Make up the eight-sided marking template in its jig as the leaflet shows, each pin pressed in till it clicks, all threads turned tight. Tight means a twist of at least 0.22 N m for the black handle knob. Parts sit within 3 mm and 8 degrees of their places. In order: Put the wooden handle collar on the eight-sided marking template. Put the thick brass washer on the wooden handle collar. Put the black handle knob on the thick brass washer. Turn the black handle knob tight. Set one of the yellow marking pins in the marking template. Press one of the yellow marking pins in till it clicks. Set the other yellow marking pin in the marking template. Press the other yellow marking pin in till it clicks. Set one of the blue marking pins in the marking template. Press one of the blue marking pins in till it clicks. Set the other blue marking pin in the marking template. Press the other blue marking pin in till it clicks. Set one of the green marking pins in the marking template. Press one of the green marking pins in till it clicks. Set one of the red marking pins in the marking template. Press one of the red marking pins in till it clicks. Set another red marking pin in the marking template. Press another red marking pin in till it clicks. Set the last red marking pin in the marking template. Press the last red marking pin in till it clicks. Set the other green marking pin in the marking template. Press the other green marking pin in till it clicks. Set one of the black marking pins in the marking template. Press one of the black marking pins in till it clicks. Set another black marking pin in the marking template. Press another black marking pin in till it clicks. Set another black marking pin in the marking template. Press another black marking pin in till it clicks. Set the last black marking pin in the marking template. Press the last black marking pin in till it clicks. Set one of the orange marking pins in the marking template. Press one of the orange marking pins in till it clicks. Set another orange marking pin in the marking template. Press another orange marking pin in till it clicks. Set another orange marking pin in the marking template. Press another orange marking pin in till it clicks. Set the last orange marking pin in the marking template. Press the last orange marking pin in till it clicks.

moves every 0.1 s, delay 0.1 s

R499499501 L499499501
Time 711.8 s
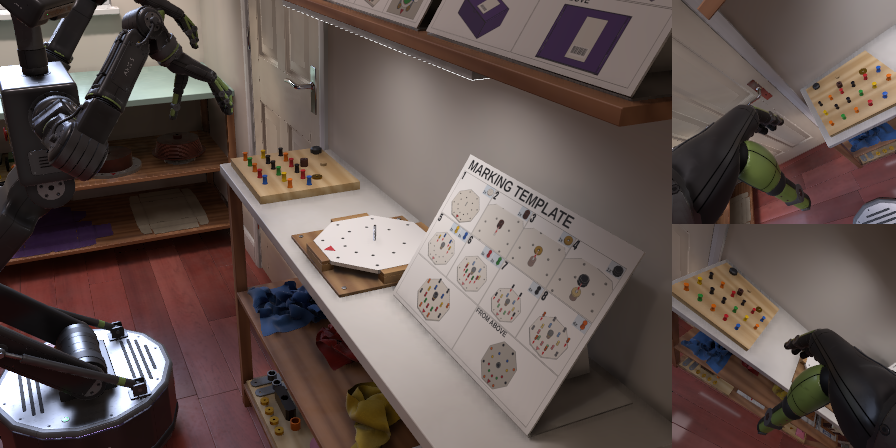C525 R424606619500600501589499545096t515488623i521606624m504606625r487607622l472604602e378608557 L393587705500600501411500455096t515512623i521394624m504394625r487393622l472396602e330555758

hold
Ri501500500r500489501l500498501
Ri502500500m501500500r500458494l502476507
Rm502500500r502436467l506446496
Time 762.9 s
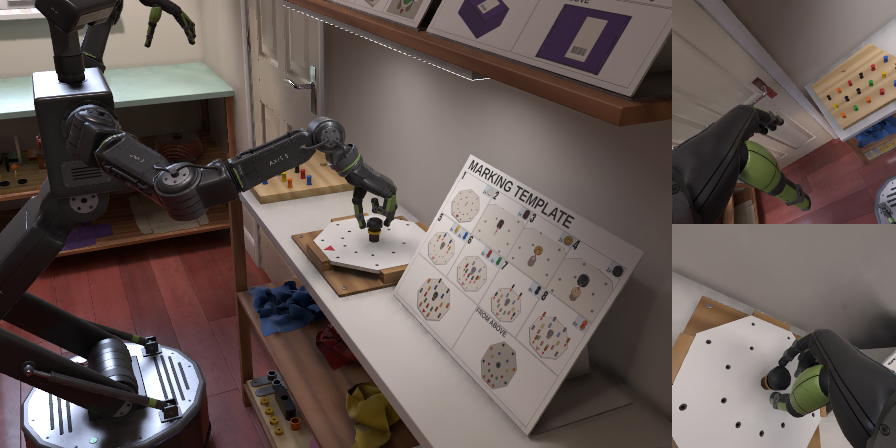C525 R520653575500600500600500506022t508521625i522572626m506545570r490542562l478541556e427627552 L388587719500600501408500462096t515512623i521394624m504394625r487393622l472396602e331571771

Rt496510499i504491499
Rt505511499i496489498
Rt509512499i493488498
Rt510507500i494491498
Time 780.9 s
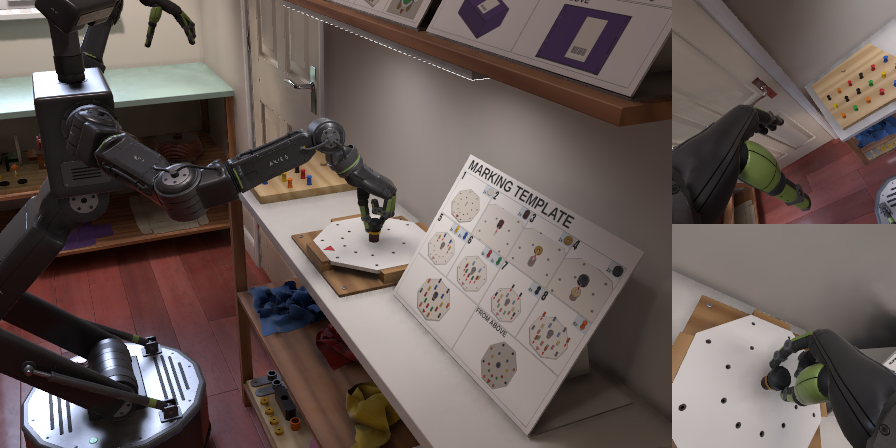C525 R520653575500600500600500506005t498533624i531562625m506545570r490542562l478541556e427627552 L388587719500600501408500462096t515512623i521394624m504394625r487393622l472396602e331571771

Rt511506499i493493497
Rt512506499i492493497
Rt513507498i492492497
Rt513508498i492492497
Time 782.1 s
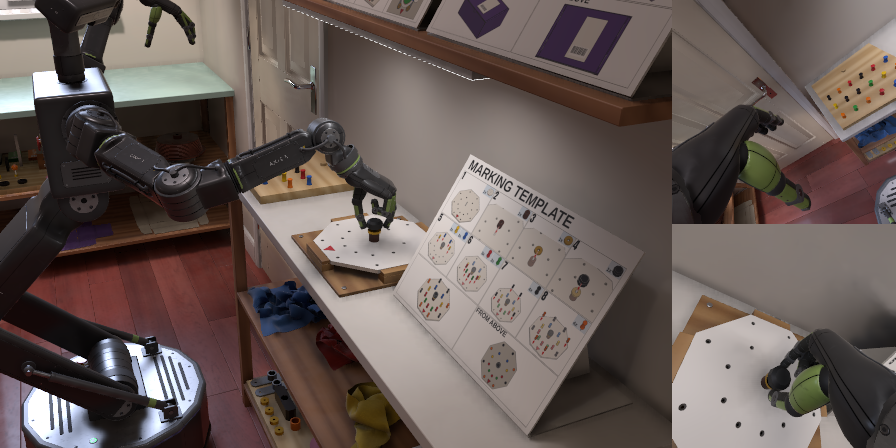C525 R520653575500600500600500506021t515522625i515572626m506545570r490542562l478541556e427627552 L388587719500600501408500462096t515512623i521394624m504394625r487393622l472396602e331571771

Rt483507500i517493500
Rt487509500i512491500
Rt496510499i504491499
Rt505512499i496489498
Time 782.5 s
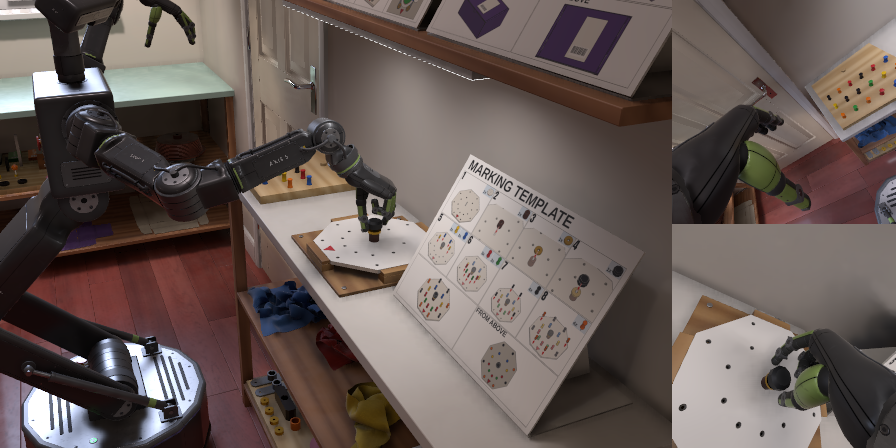C525 R520653575500600500600500506014t497526625i532567626m506545570r490542562l478541556e427627552 L388587719500600501408500462096t515512623i521394624m504394625r487393622l472396602e331571771

Rt510513499i493488497
Rt510507500i494491498
Rt510506500i494492498
Rt511505499i494493497
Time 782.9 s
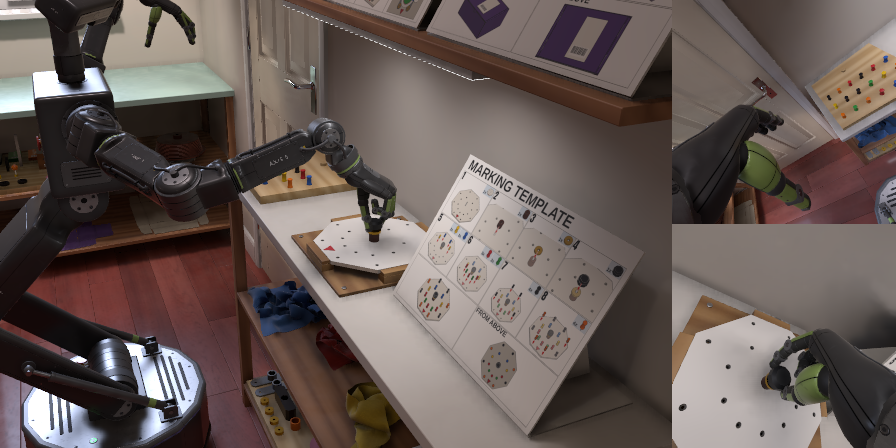C525 R520653575500600500600500506005t499533624i531561625m506545570r490542562l478541556e427627552 L388587719500600501408500462096t515512623i521394624m504394625r487393622l472396602e331571771

Rt511506499i492493497
Rt512507498i492493497
Rt512507498i491492497
Rt513509497i493491497
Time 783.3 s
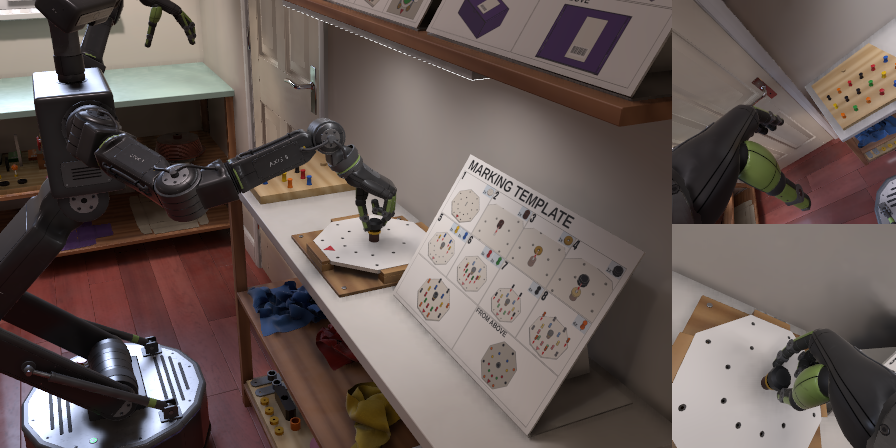C525 R520653575500600500600500506011t504529625i526565626m506545570r490542562l478541556e427627552 L388587719500600501408500462096t515512623i521394624m504394625r487393622l472396602e331571771

Rt512510497i494490497
Ri496490497
Rt504500500i496502500
Rt502497500i498505500
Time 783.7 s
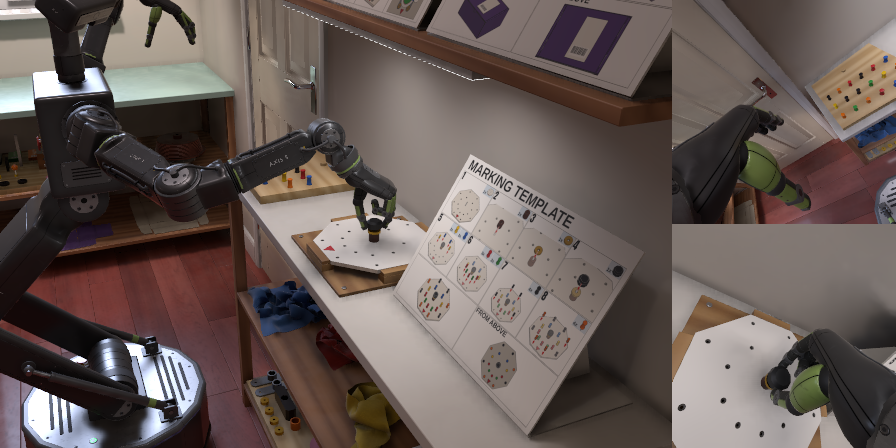C525 R520653575500600500600500506016t513525625i517567625m506545570r490542562l478541556e427627552 L388587719500600501408500462096t515512623i521394624m504394625r487393622l472396602e331571771

Rt501496500i499505500
Rt496497500i504503500
Rt489501500i511499500
Rt483506500i516495500
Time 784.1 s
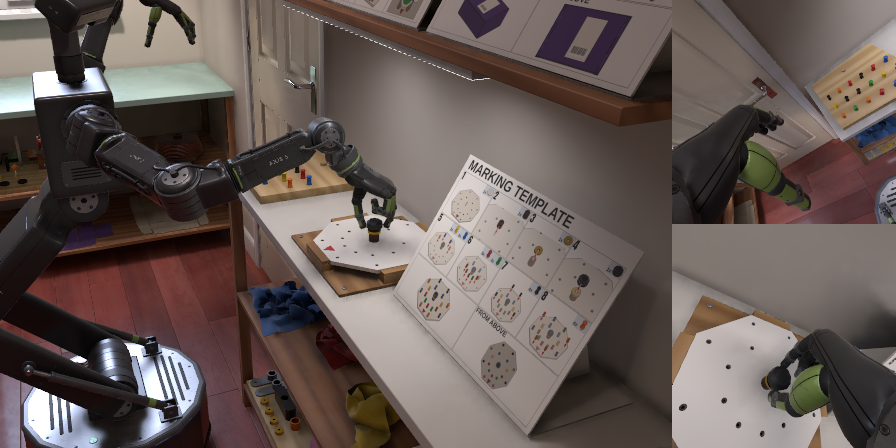C525 R520653575500600500600500506022t514521625i515572626m506545570r490542562l478541556e427627552 L388587720500600501408500462096t515512623i521394624m504394625r487393622l472396602e331571771

Rt484509499i515492499
Rt492509499i508491499
Rt502511500i499490499
Rt509512500i494488498
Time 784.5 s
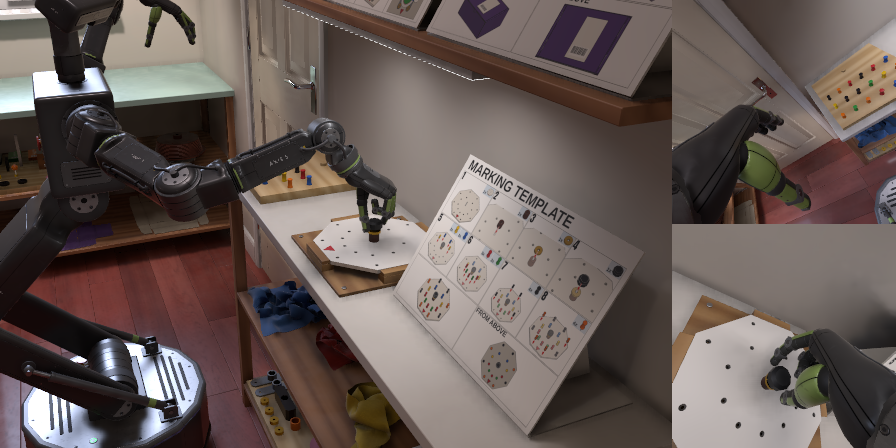C525 R520653575500600500600500506011t496529624i533565625m506545570r490542562l478541556e427627552 L388587719500600501408500462096t515512623i521394624m504394625r487393622l472396602e331571771

Rt511508500i494491498
Ri494492498
Rt510506499i494492497
Rt511506499i493493497
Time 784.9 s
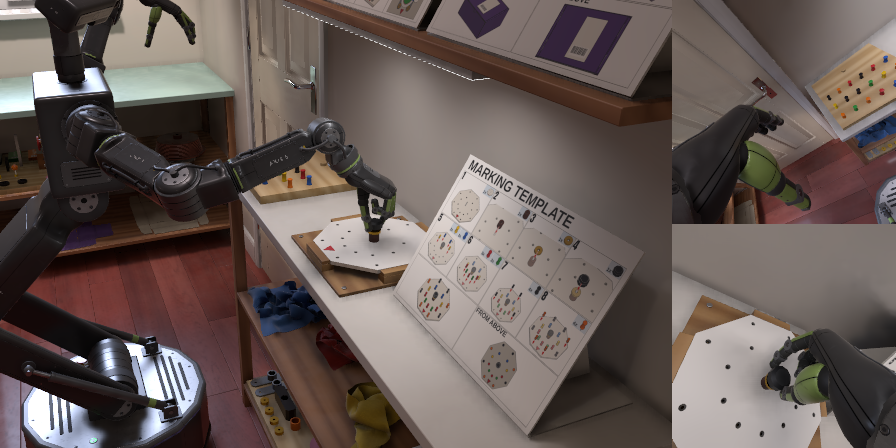C525 R520653575500600500600500506006t500532625i531562625m506545570r490542562l478541556e427627552 L388587719500600501408500462096t515512623i521394624m504394625r487393622l472396602e331571771

Rt512507498i492493497
Rt513507498i492493497
Rt513508498i492492497
Rt512510497i493490497
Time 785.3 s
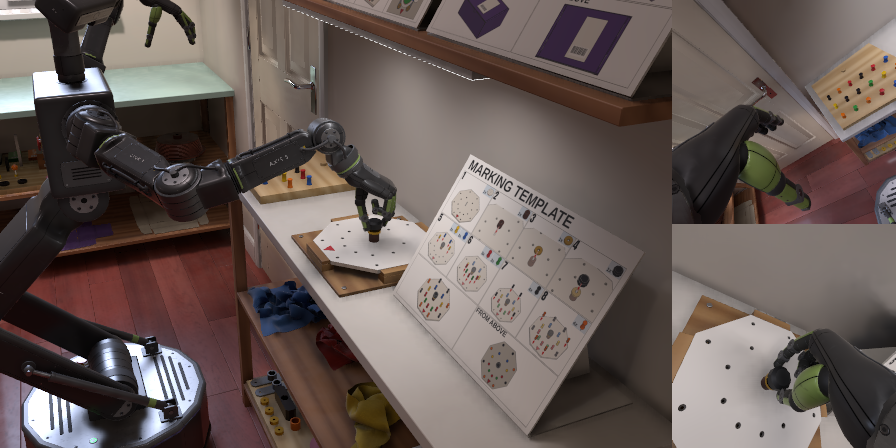C525 R520653575500600500600500506012t504528624i524566626m506545570r490542562l478541556e427627552 L388587719500600501408500462096t515512623i521394624m504394625r487393622l472396602e331571771

Rt511511497i494490497
Rt506500500i496501500
Rt504498500i498503500
Rt502496500i499505500
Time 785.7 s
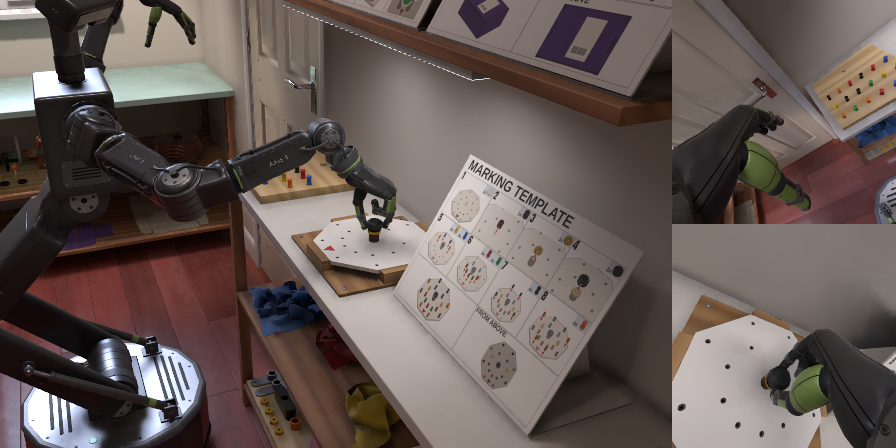C525 R520653575500600500600500506016t513525625i515568625m506545570r490542562l478541556e427627552 L388587719500600501408500462096t515512623i521394624m504394625r487393622l472396602e331571771

Rt499497500i502503500
Rt492499500i509501500
Rt485504500i515496500
Rt483508500i516492500
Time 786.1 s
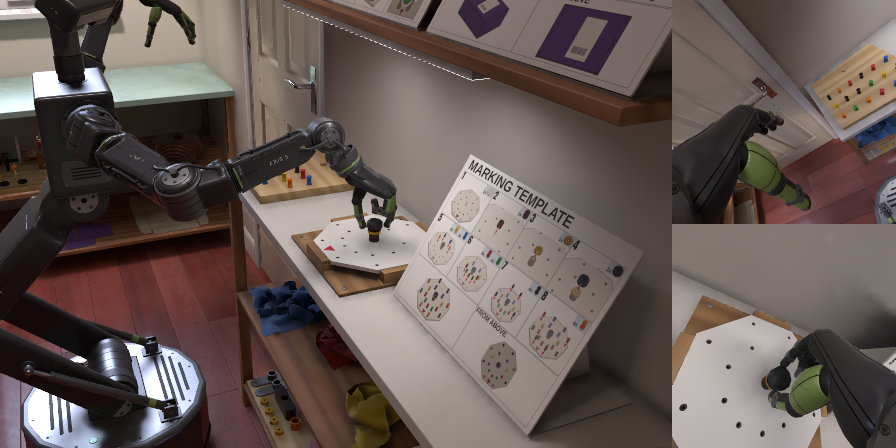C525 R520653575500600500600500506022t512521625i518572626m506545570r490542562l478541556e427627552 L388587720500600501408500462096t515512623i521394624m504394625r487393622l472396602e331571771

Rt489509499i511491499
Rt498510499i502491499
Rt506512499i495489498
Rt509512499i493489497
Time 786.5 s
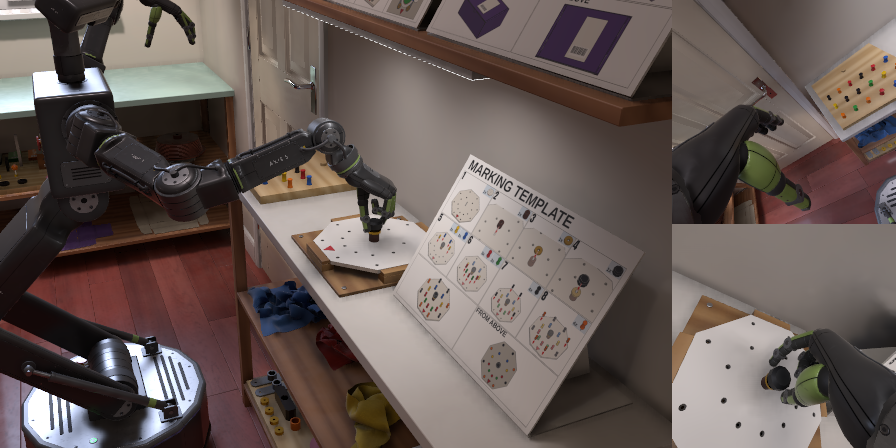C525 R520653575500600500600500506008t497530624i533563625m506545570r490542562l478541556e427627552 L388587719500600501408500462096t515512623i521394624m504394625r487393622l472396602e331571771

Rt510507500i494492498
Rt510506500
Rt511505500i494493498
Rt511506499i492493497
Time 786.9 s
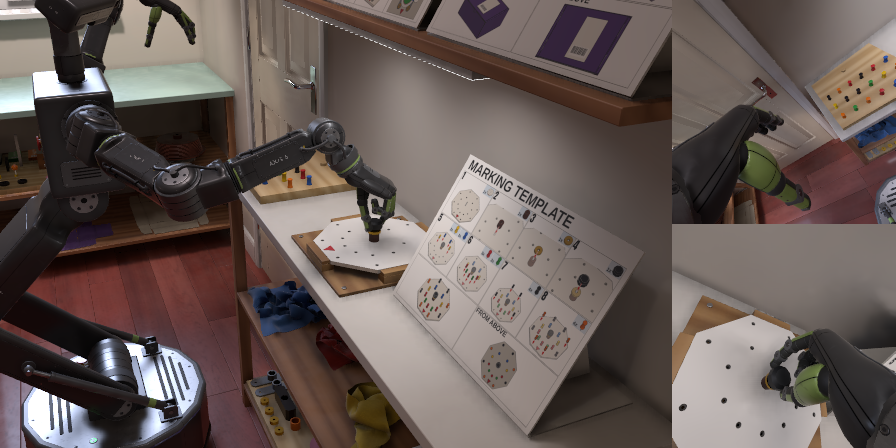C525 R520653575500600500600500506006t500532624i530562625m506545570r490542562l478541556e427627552 L388587719500600501408500462096t515512623i521394624m504394625r487393622l472396602e331571771

Rt512507498i491493497
Rt513508498i492492497
Rt512509497i493491497
Rt511510497i494490497
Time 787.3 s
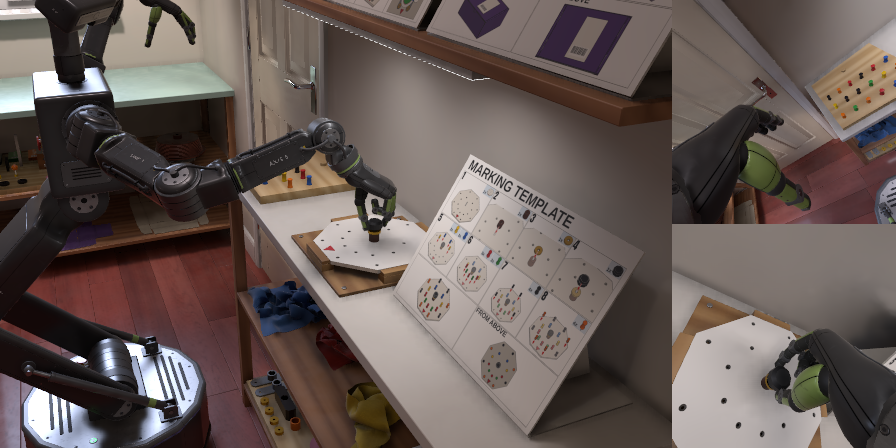C525 R520653575500600500600500506013t507527625i522566626m506545570r490542562l478541556e427627552 L388587719500600501408500462096t515512623i521394624m504394625r487393622l472396602e331571771

hold
Rt504499500i497502500
Rt502496500i499505500
Rt500496500i500505500
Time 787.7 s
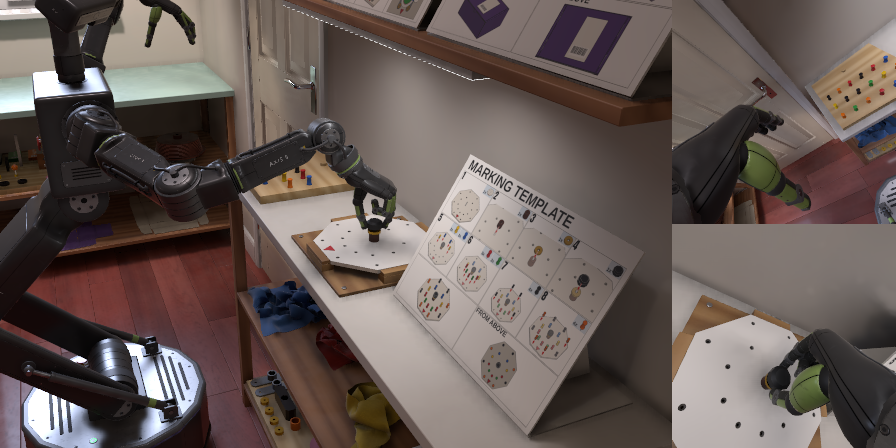C525 R520653575500600500600500506016t514525625i515568625m506545570r490542562l478541556e427627552 L388587719500600501408500462096t515512623i521394624m504394625r487393622l472396602e331571771

Rt494498500i505503500
Rt487502500i512499500
Rt483507500i517494500
Rt485508500i514492500
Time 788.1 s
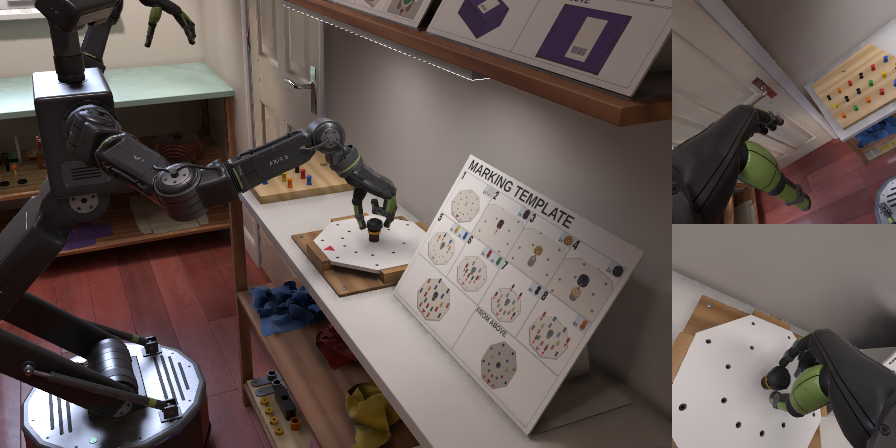C525 R520653575500600500600500506022t509522625i520572626m506545570r490542562l478541556e427627552 L388587719500600501408500462096t515512623i521394624m504394625r487393622l472396602e331571771

Rt494510499i506491499
Rt504511499i498489498
Rt509513499i493488497
Rt510507500
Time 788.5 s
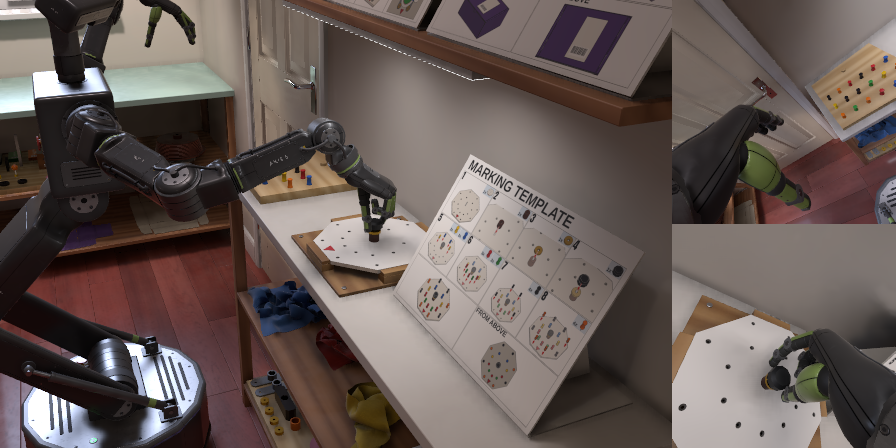C525 R520653575500600500600500506006t497532624i533562625m506545570r490542562l478541556e427627552 L388587719500600501408500462096t515512623i521394624m504394625r487393622l472396602e331571771

Rt510506500i494492498
Ri494492498
Rt511506499i492493497
Rt513506498i492493497
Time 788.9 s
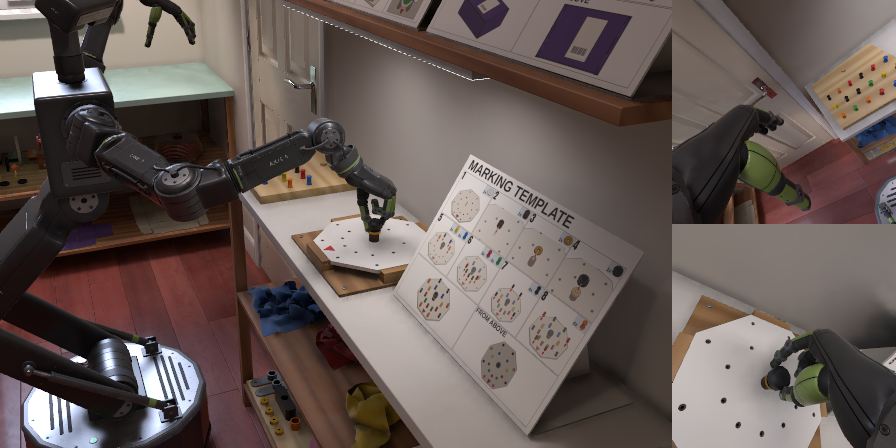C525 R520653575500600500600500506007t500532625i530563626m506545570r490542562l478541556e427627552 L388587719500600501408500462096t515512623i521394624m504394625r487393622l472396602e331571771

Rt514507498i492492497
Rt513508497i492491497
Rt512510497i493491497
Rt511511497i495490497
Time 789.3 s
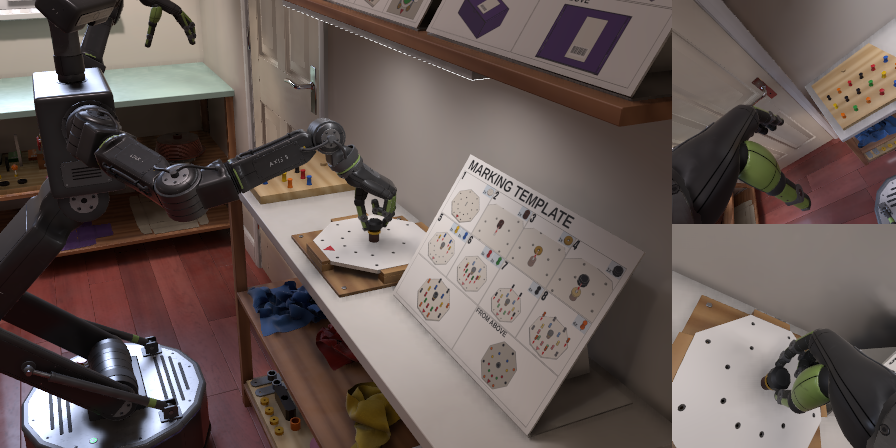C525 R520653575500600500600500506014t507527625i521567626m506545570r490542562l478541556e427627552 L388587719500600501408500462096t515512623i521394624m504394625r487393622l472396602e331571771

Rt505500500i496501500
Rt503497500i498503500
Rt502496500i500505500
Rt498497500i503503500
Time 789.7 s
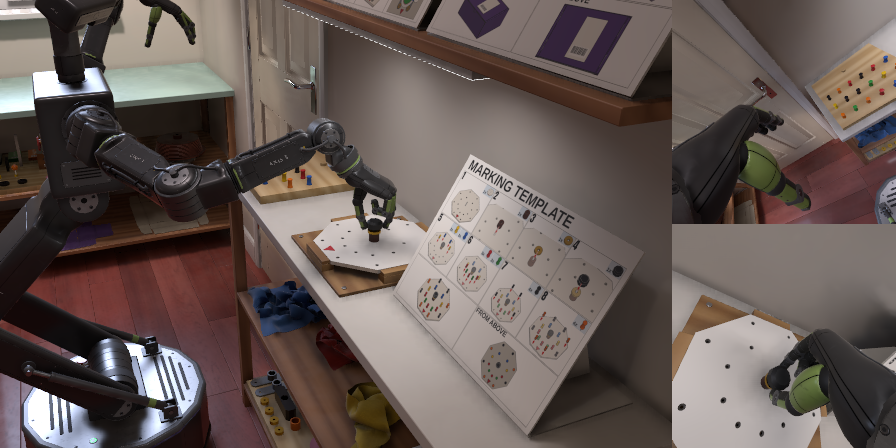C525 R520653575500600500600500506018t514524625i515570626m506545570r490542562l478541556e427627552 L388587719500600501408500462096t515512623i521394624m504394625r487393622l472396602e331571771

Rt490500500i510500500
R499499500t484505500i516495500
Rt483508500i516492500
Rt490509499i509492499
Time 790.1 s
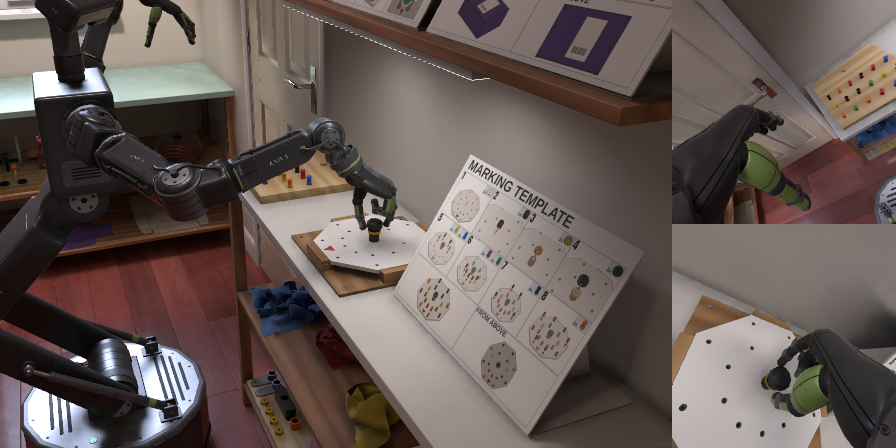C525 R520653575500600500600500506020t506522625i524571626m506545570r490542562l478541556e427627552 L388587719500600501408500462096t515512623i521394624m504394625r487393622l472396602e331571771

Rt500510500i500490499
Rt508512500i494489498
Rt509512499i493489497
Rt510507500i494492498
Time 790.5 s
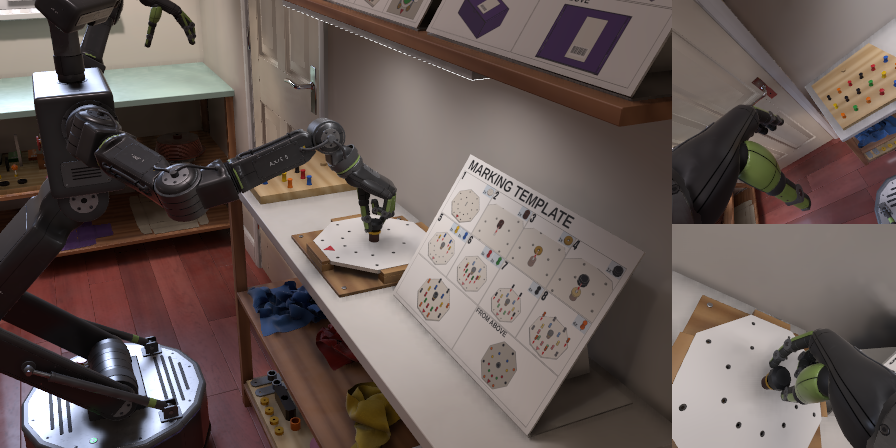C525 R520653575500600500600500506005t498532625i532561625m506545570r490542562l478541556e427627552 L388587719500600501408500462096t515512623i521394624m504394625r487393622l472396602e331571771

Rt510506499
Rt511505499i493493497
Rt512506499i493493497
Rt512507498i492493497
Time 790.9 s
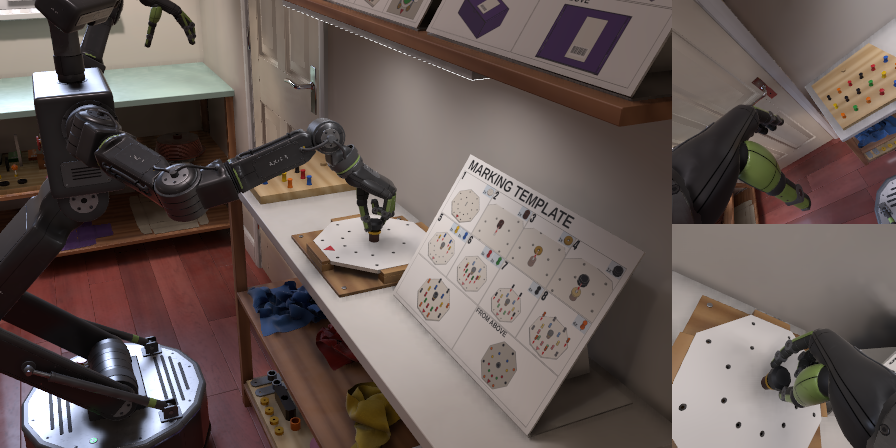C525 R520653575500600500600500506008t501531625i529563626m506545570r490542562l478541556e427627552 L388587719500600501408500462096t515512623i521394624m504394625r487393622l472396602e331571771

Rt512508497i492492497
Rt512509497i492491497
Rt511511497i494490497
Rt509512497
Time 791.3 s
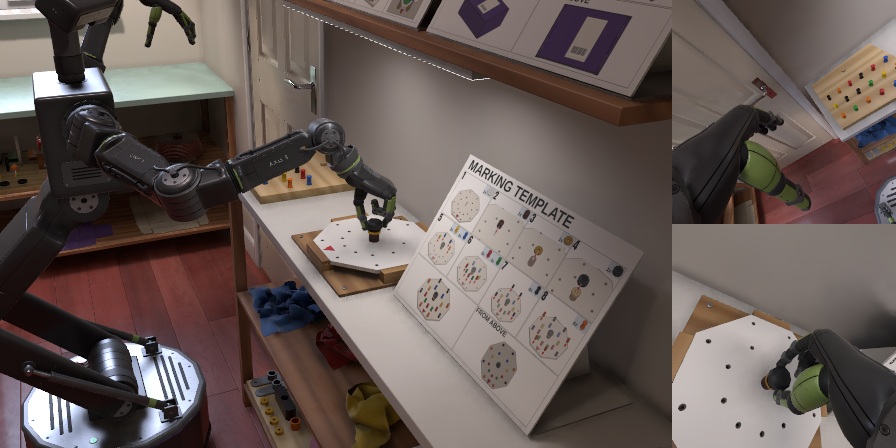C525 R520653575500600500600500506015t510526624i519567626m506545570r490542562l478541556e427627552 L388587719500600501408500462096t515512623i521394624m504394625r487393622l472396602e331571771

Rt503499500i498503500
Rt501496500i499506500
Rt499496500i501505500
Rt493498500i507502500
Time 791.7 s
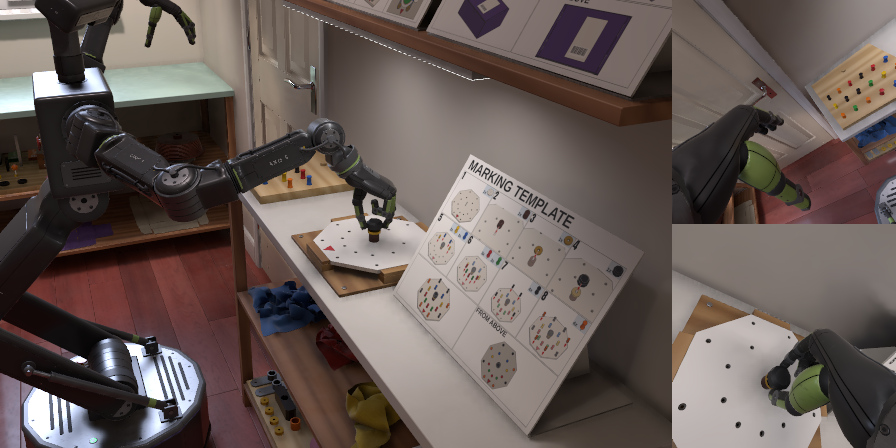C525 R520653575500600500600500506019t515524625i515570625m506545570r490542562l478541556e427627552 L388587719500600501408500462096t515512623i521394624m504394625r487393622l472396602e331571771

Rt486502500i513497500
Rt483507500i516493500
Rt487509500i512491500
Rt496510499i504491499
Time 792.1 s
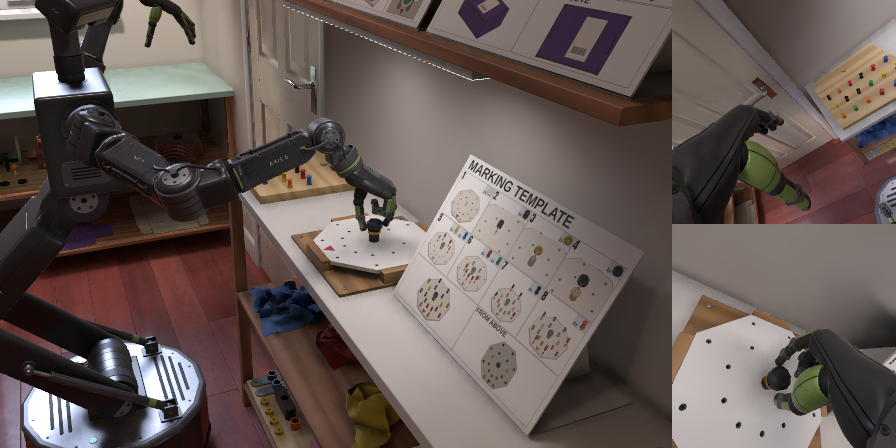C525 R520653575500600500600500506019t502523625i528570626m506545570r490542562l478541556e427627552 L388587719500600501408500462096t515512623i521394624m504394625r487393622l472396602e331571771

Rt505512499i497489498
Rt509513499i493488497
Rt510507500i494491498
Rt510506500i494492498
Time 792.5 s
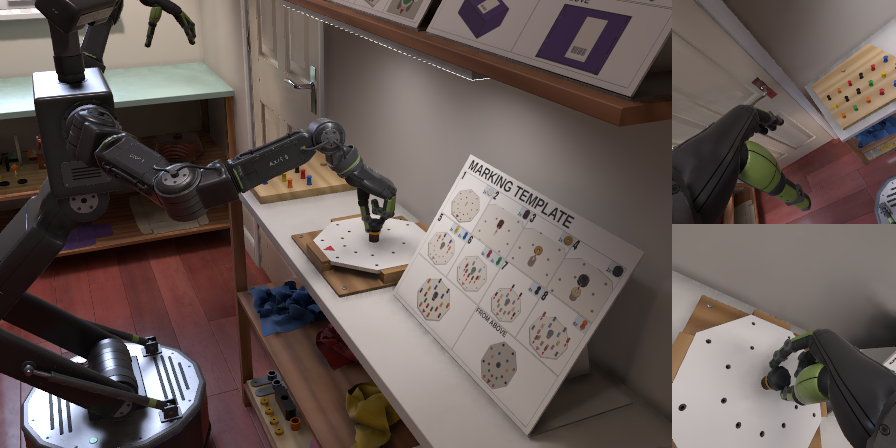C525 R520653575500600500600500506005t498533624i531561625m506545570r490542562l478541556e427627552 L388587719500600501408500462096t515512623i521394624m504394625r487393622l472396602e331571771

Rt511506499i494493497
Rt511506499i492493497
Rt513507498i492493497
Rt513508498i492492497
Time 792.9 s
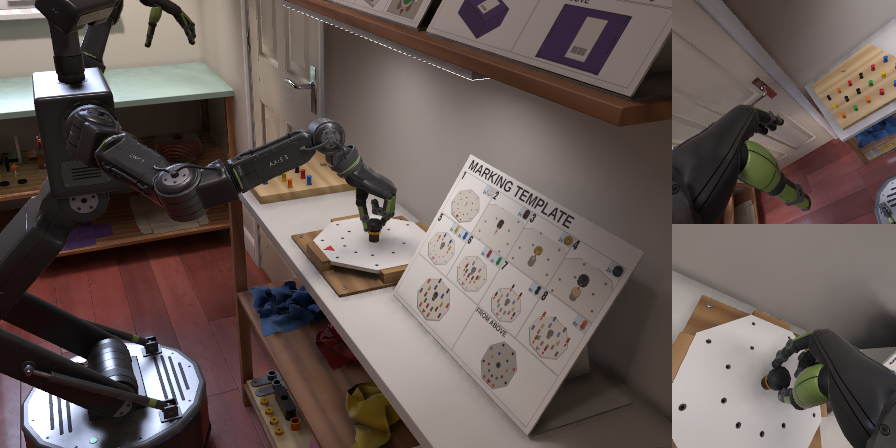C525 R520653575500600500600500506010t502529625i527565626m506545570r490542562l478541556e427627552 L388587719500600501408500462096t515512623i521394624m504394625r487393622l472396602e331571771

Rt513509497i492491497
Rt512510497i493490497
Rt510511497
Rt505499500i497501500
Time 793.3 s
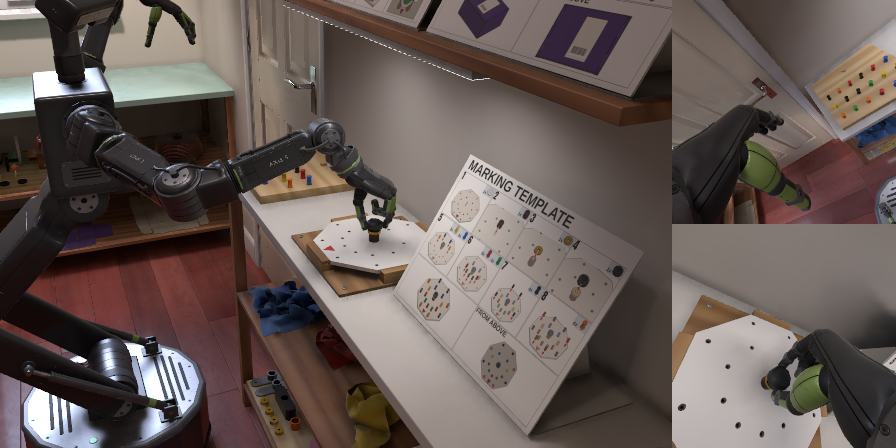C525 R520653575500600500600500506016t512525625i516568626m506545570r490542562l478541556e427627552 L388587719500600501408500462096t515512623i521394624m504394625r487393622l472396602e331571771

Rt503497500i499504500
Rt501496500i500505500
Rt496498500i504503500
Rt489501500i511499500
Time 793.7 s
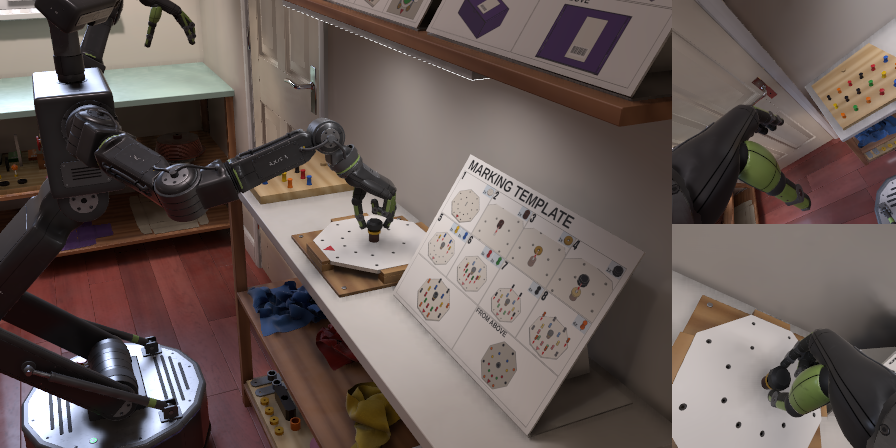C525 R520653575500600500600500506021t515522625i515572626m506545570r490542562l478541556e427627552 L388587720500600501408500462096t515512623i521394624m504394625r487393622l472396602e331571771

Rt483506500i516494500
Rt484508500i515492500
Rt492509499i507491499
Rt502511499i499490498
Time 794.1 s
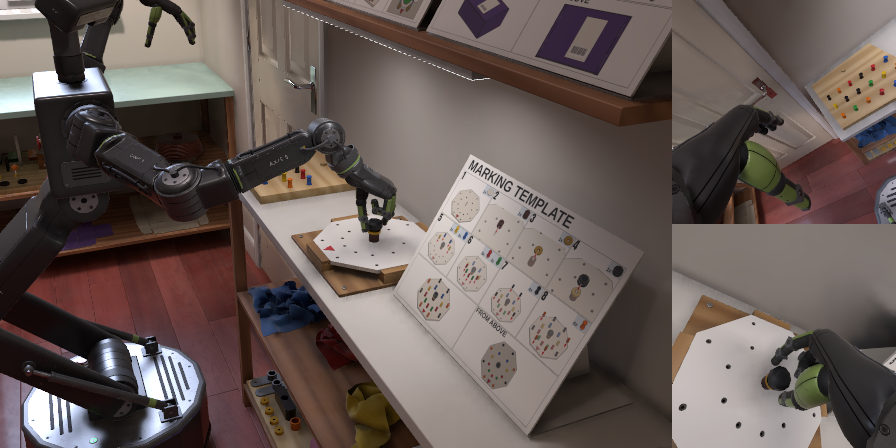C525 R520653575500600500600500506013t497527625i532566626m506545570r490542562l478541556e427627552 L388587719500600501408500462096t515512623i521394624m504394625r487393622l472396602e331571771

Rt509512499i494488497
Rt511508500i494491498
Ri494492498
Rt510506500i494493498
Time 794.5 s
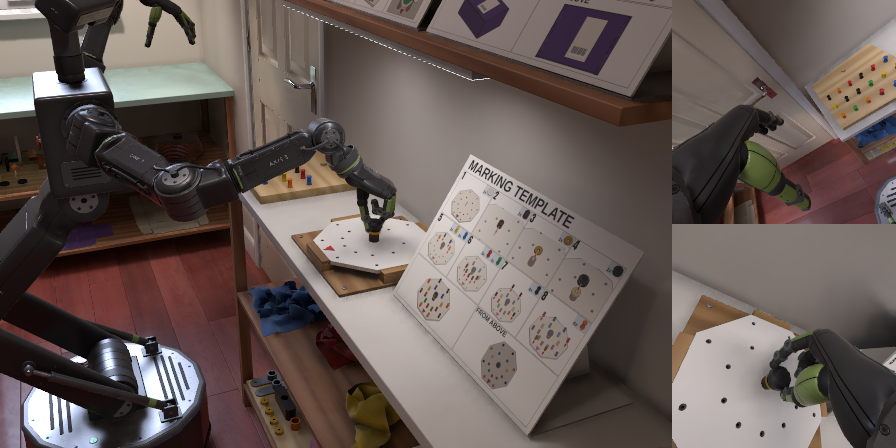C525 R520653575500600500600500506005t499532624i531562625m506545570r490542562l478541556e427627552 L388587719500600501408500462096t515512623i521394624m504394625r487393622l472396602e331571771

Rt510506499i493493497
Rt511507498i492493497
Rt512507498i492493497
Rt512508497i492492497
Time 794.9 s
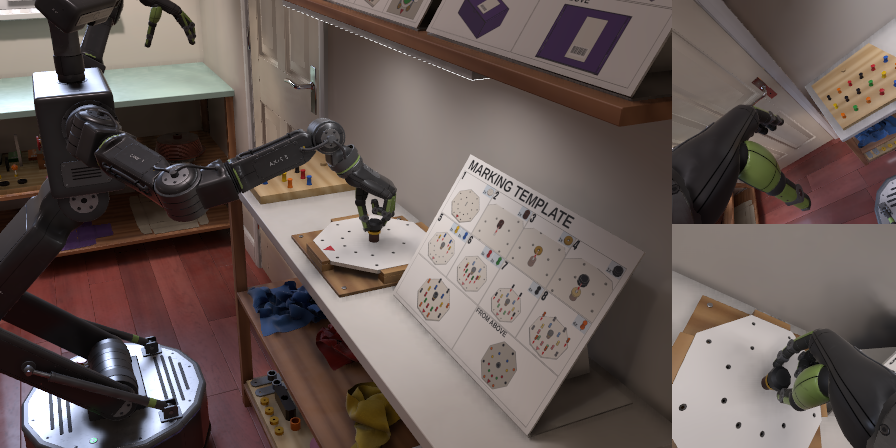C525 R520653575500600500600500506011t504528625i525565626m506545570r490542562l478541556e427627552 L388587719500600501408500462096t515512623i521394624m504394625r487393622l472396602e331571771

Rt512510497i493491497
Rt511511497i495490497
Rt505500500i496501500
Rt503498500i498503500
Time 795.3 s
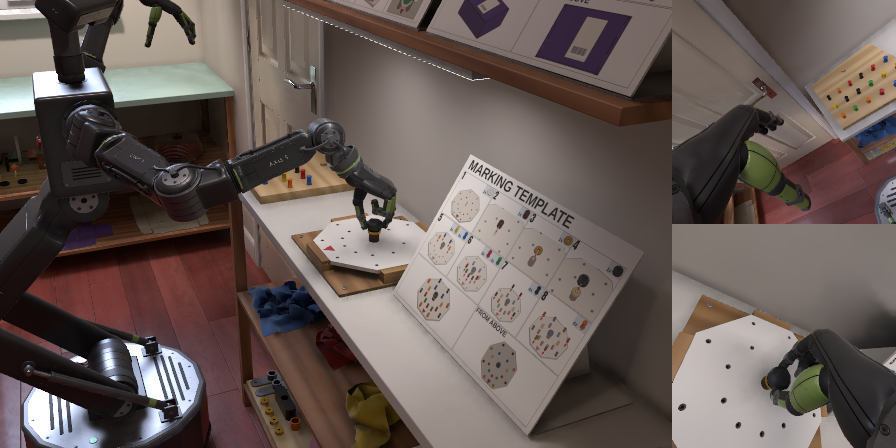C525 R520653575500600500600500506016t514525625i516567625m506545570r490542562l478541556e427627552 L388587719500600501408500462096t515512623i521394624m504394625r487393622l472396602e331571771

Rt501496500i499505500
Rt499497500i502504500
Rt491499500i508501500
Rt485504500i515496500
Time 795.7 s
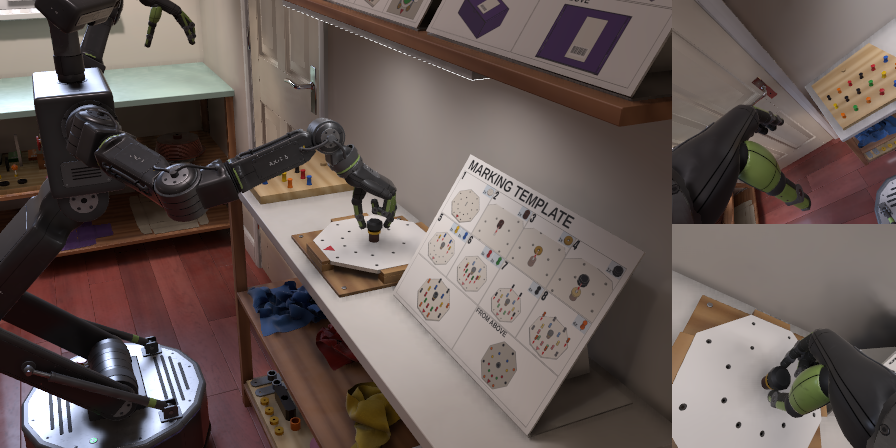C525 R520653575500600500600500506022t514521625i516572625m506545570r490542562l478541556e427627552 L388587719500600501408500462096t515512623i521394624m504394625r487393622l472396602e331571771

R499499501t482508500i516492500
Rt489509500i511492500
Rt498510499i502491499
Rt506512499i495489498
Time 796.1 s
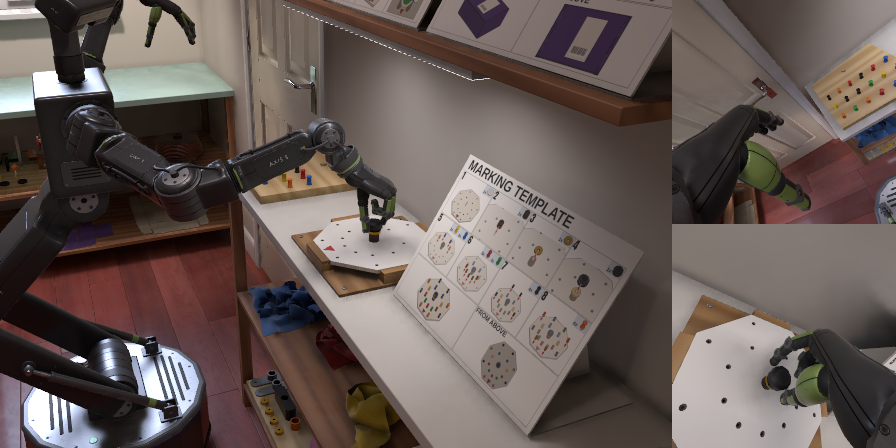C525 R520653575500600500600500506011t496528625i533565626m506545570r490542562l478541556e427627552 L388587719500600501408500462096t515512623i521394624m504394625r487393622l472396602e331571771

Rt509512499i493488497
Rt510507500i494491498
Rt510506500i494492498
Rt511506499i493493497
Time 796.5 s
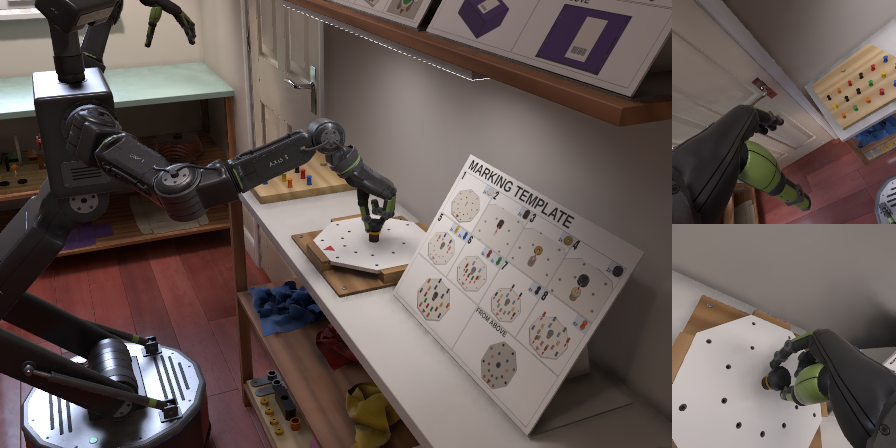C525 R520653575500600500600500506006t499532624i531562626m506545570r490542562l478541556e427627552 L388587719500600501408500462096t515512623i521394624m504394625r487393622l472396602e331571771

Rt512506499i493493497
Rt513507498i492493496
Rt513508498i492492497
Rt513509497i493491497
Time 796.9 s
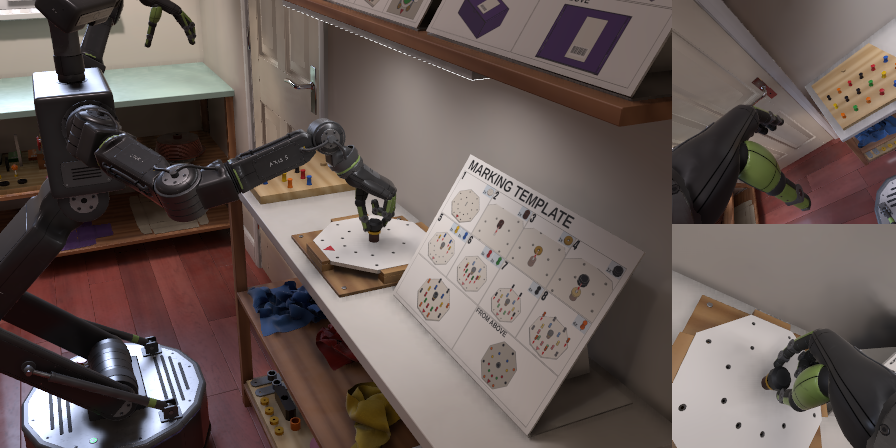C525 R520654575500600500600500506012t505528625i524566625m506545570r490542562l478541556e427627552 L388587719500600501408500462096t515512623i521394624m504394625r487393622l472396602e331571771

Rt512510497i494490497
Rt510512497
Rt505499500i497502500
Rt503496500i499505500
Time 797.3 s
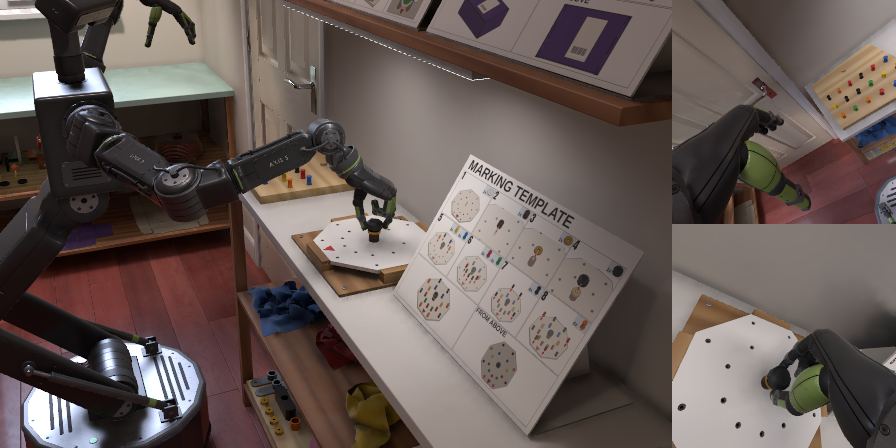C525 R520654575500600500600500506016t514525625i515568625m506545570r490542562l478541556e427627552 L388587719500600501408500462096t515512623i521394624m504394625r487393622l472396602e331571771

Rt500496500
Rt495498500i506502500
Rt487502500i512498500
Rt483506500i517494500
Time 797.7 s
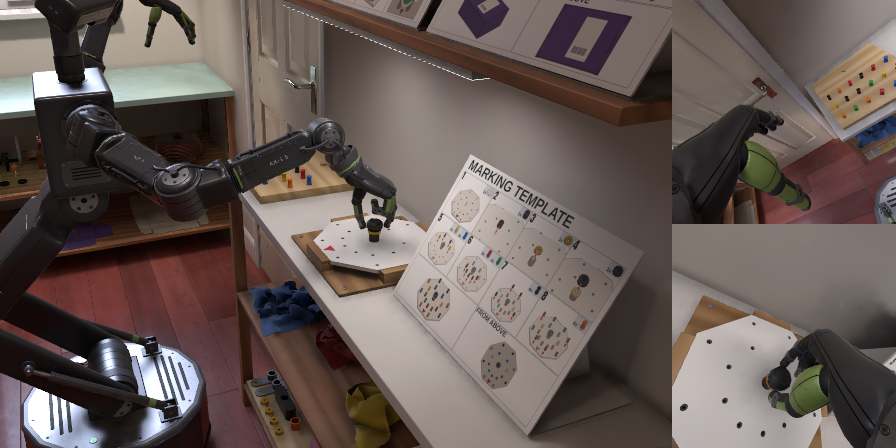C525 R520653576500600500600500506022t512521625i518572625m506545570r490542562l478541556e427627552 L388587720500600501408500462096t515512623i521394624m504394625r487393622l472396602e331571771

Rt485508500i514492500
Rt494510499i506491499
Rt503512499i497489498
Rt509513499i493488497
